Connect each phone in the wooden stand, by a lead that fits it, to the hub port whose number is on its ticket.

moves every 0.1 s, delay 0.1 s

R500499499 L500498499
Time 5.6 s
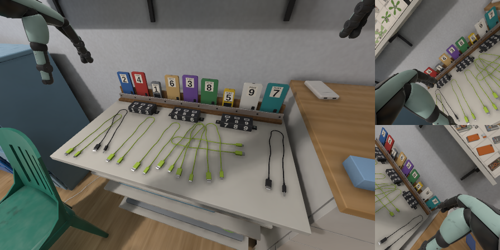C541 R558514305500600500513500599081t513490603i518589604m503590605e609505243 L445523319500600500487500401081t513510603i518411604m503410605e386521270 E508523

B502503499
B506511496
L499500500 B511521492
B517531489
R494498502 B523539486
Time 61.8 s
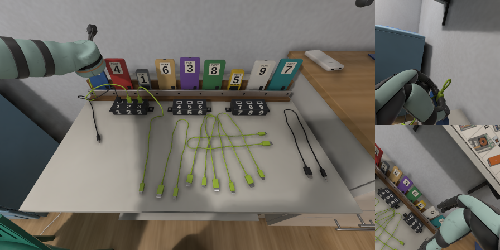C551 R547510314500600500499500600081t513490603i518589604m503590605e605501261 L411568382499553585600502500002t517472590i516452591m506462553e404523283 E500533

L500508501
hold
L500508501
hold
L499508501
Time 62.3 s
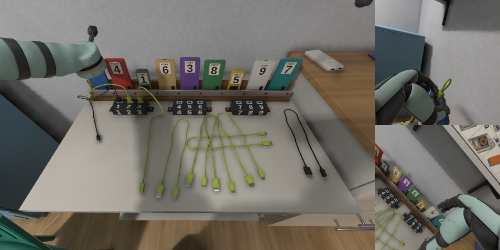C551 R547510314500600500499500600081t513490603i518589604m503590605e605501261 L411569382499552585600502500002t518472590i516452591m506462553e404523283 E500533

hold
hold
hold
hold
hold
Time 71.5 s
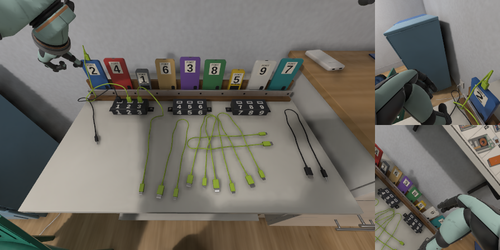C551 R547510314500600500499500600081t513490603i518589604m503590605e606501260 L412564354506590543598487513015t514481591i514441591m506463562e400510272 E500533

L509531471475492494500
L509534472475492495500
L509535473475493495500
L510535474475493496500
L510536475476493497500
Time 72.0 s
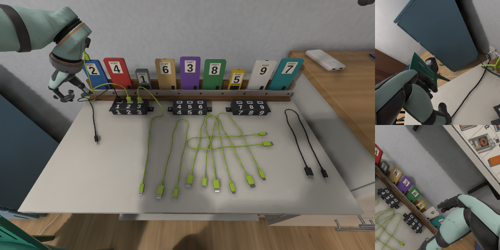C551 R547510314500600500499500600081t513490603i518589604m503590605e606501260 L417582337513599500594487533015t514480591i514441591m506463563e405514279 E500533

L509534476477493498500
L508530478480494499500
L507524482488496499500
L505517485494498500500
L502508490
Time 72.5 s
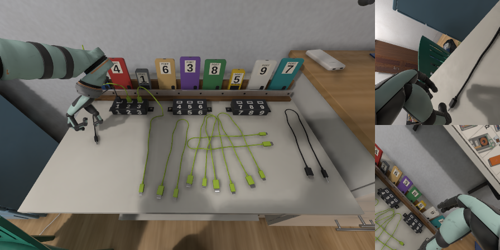C551 R547510314500600500499500600081t513490603i518589604m503590605e606501260 L421598325518592466589499545015t514480591i514441591m506463563e413525287 E500533

hold
hold
L500499499
L500499499501501500500i500503500
L501499498506502501500t500497500
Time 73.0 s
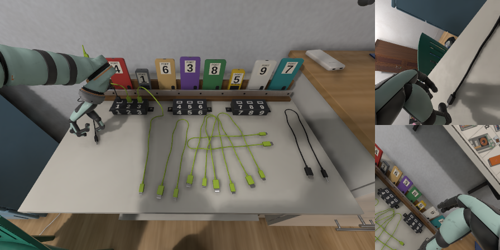C551 R547510314500600500499500600081t513490603i518589604m503590605e606501260 L423602322519591463589501546015t514480591i514442591m506463563e413526287 E500533

L502499496511503502500
L503499495516506504500t500498499i500502499
L503498495520507505500i500501500
L504498494521508506500i500502499
L505500494521508507500t501495498i501506498m500500498
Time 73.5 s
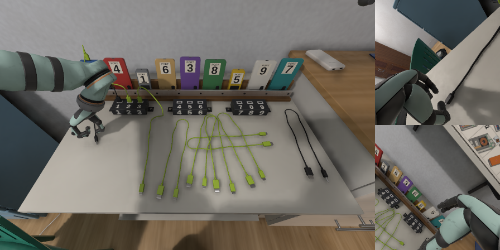C551 R547510314500600500499500600081t513490603i518589604m503590605e606501260 L424602321509599489593495537010t514477590i515445591m506463563e405522282 E500533

L504501495521508507500t500500501i500500501m499500500
L503501496521508507500
L503502496518507507500t500502501m500500501
L502503496514505507500
L501504497510503505500i500499500
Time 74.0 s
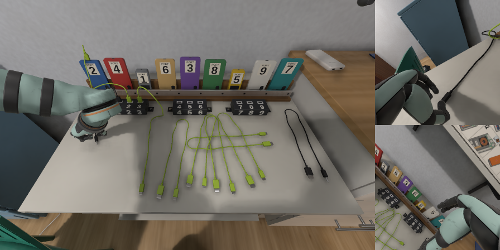C551 R547510314500600500499500600081t513490603i518589604m503590605e606501260 L425603321497597525598498521009t514476591i515445592m505464562e401520278 E500533

L501505498506502502500
L500504499
hold
hold
hold
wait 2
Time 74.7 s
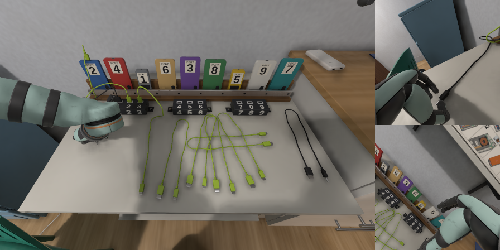C551 R547510314500600500499500600081t513490603i518589604m503590605e606501260 L425605320495594533598499518010t514477590i515445592m505464562e401521279 E500533

L499498499
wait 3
Lt500495500i500505500
hold
Li500506500
Li501506500
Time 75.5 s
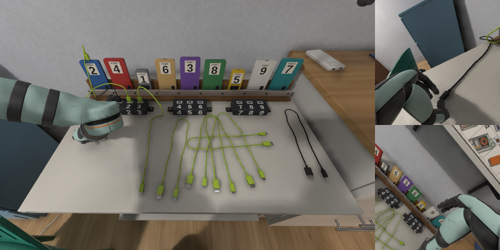C551 R547510314500600500499500600081t513490603i518589604m503590605e606501260 L425605320494594533598499518005t514473590i515448592m505464562e401521279 E500533

Lt500499500i501506500
Lt500499500i501506499
Lt500497500
Lt500496500i500503499
L500492499501499501500t500496500
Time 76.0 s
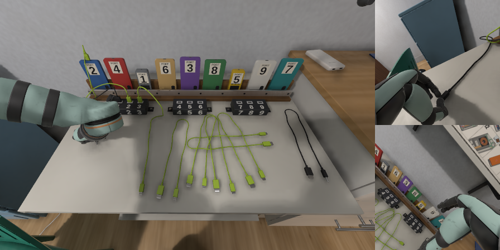C551 R547510314500600500499500600081t513490603i518589604m503590605e606501260 L425605320494594533598499518000t514471591i516456592m505464562e401521279 E500533

L500480499502497502500t500496500i500501500
L505468503505494502500t500495500
L512461510509490503500t500499499i500502499
L517458516511488505500t501498498i501503498m500500498
L520458520512487505500m500500497
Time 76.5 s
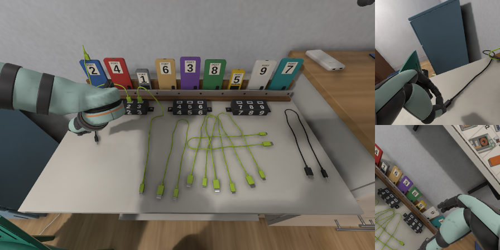C551 R547510314500600500499500600081t513490603i518589604m503590605e606501260 L427593323488591539596501527000t514466591i516457592m505464562e405514279 E500533

L521459521513491504500
L521460521514499503500m500500497
L522463523514506502500
L524469527514511502500
L527476530514514503500
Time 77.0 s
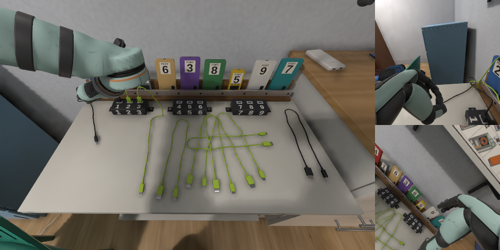C551 R547510314500600500499500600081t513490603i518589604m503590605e605501260 L437573334478580556593499537000t515467590i517458591m505463559e418505280 E500533

L529482533514514504500
L528489536514514504500
L524495540515514505500t500498499i500502499
L517502540515512505500e519518514
L508511537514510504500e514522514
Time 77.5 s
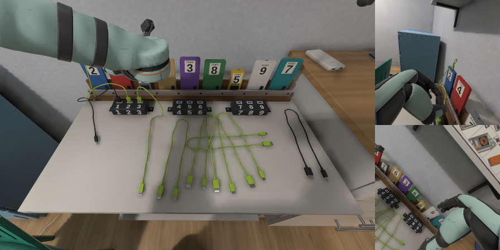C551 R547510314500600500499500600081t513490603i518589604m503590605e605501260 L454562357491559580599500511000t515467590i517458591m506463558e429506284 E500533

L502515530511508503500
L499516520506505502500
L499512511e508513507
L498505503t500499499e504506503
hold
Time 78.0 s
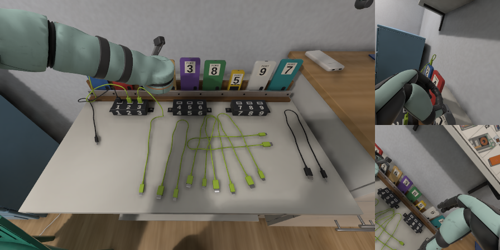C551 R547510314500600500499500600081t513490603i518589604m503590605e606501260 L457569372498545589600504500000t515467590i516458591m506463558e435515289 E500533

hold
Li500501499
hold
L500499501499500500500
L500500510494500500500
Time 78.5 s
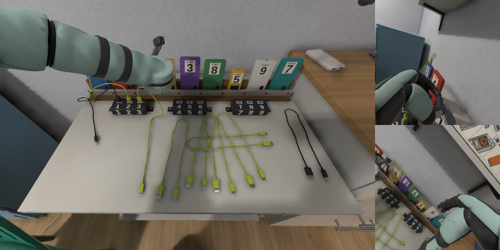C551 R547510314500600500499500600081t513490603i518589604m503590605e606501260 L456569372498545589600504500000t514467590i516458591m506463558e435515289 E500533

L499502519489500501500
L498503519489500501500
L499502516491500500500
L499501508494500500500
hold
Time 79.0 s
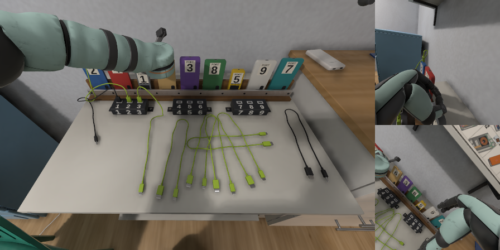C551 R547510314500600500499500600081t513490603i518589604m503590605e606501260 L456571380497559581600505500000t514467590i516458591m506463558e438520291 E500533

hold
hold
L499499499497500500500
L499499499494500499500t500498499i500502499
L500499498493500499500
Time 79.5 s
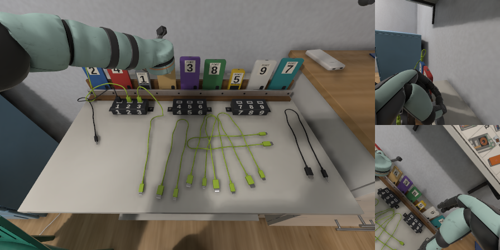C551 R547510313500600500499500600081t513490603i518589604m503590605e606501260 L456571381497562578600505499000t514467590i516458591m506463558e439520292 E500533

L499499498493500499500
L499499498493499499500
L499499498493499499500
L499500498493500499500
L499500498493500500500
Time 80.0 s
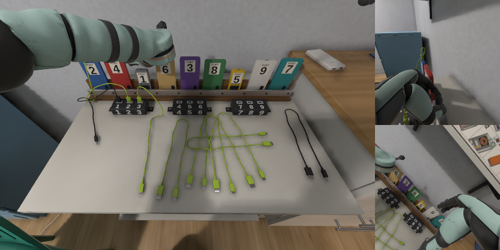C551 R547510313500600500499500600081t513490603i518589604m503590605e606501260 L456572380498573569600503500000t514467590i516458591m506464558e440521292 E500533

L499500498496500500500
L499501498
L499501499
L499502499
L499502499
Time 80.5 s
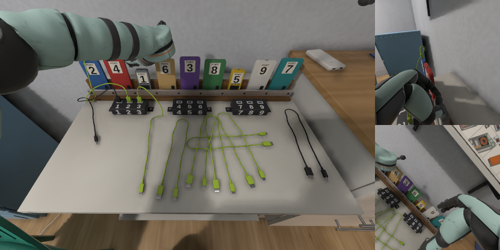C551 R547510313500600500499500600081t513490603i518589604m503590605e606501260 L456574380498577564600503500000t514467590i516458591m506464558e440522292 E500533

L499501500
hold
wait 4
L499498498
hold
hold
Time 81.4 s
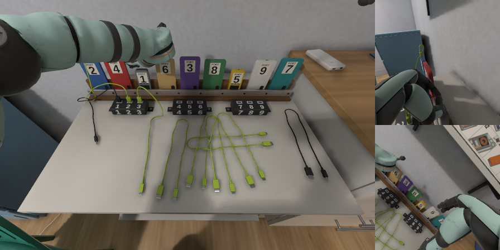C551 R547510313500600500499500600081t513490603i518589604m503590605e606501260 L456575380498577564600503499000t514467590i516458591m506464558e440522292 E500533

L499499498
L499502498
L499505499
L499507499
L499507498
L499506498
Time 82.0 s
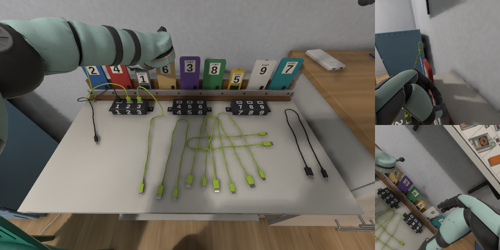C551 R547510314500600500499500600081t513490603i518589604m503590605e606501260 L456578380498577564600503499000t514467590i516458591m506464558e440524293 E500533

L499506498
L499508499t501493496i502507496
L499508500t501487493i503512492m500500499
Lt501484490i504514490m500500498
L499508500t500483491i503514491m500500497
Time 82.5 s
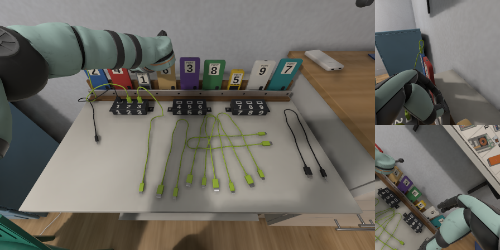C551 R547510314500600500499500600081t513490603i518589604m503590605e605501261 L456579381498576565600503500000t517466589i516459589m506464557e440525294 E500533

hold
L499509501m500500498
L498509501t500484490m500499498
Li503515490
hold
hold
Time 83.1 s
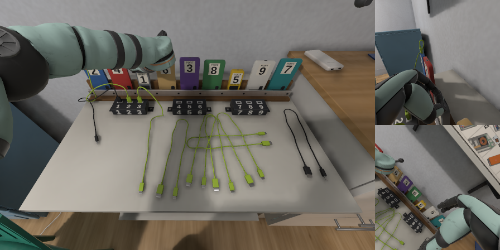C551 R547510314500600500499500600081t513490603i518589604m503590605e605501262 L456579381498576565600503500000t517466589i517458590m506462553e440525294 E500533

L498508501
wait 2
L498509501498500500500
L498509501497500499500
L498509502
hold
L498510502499500500500
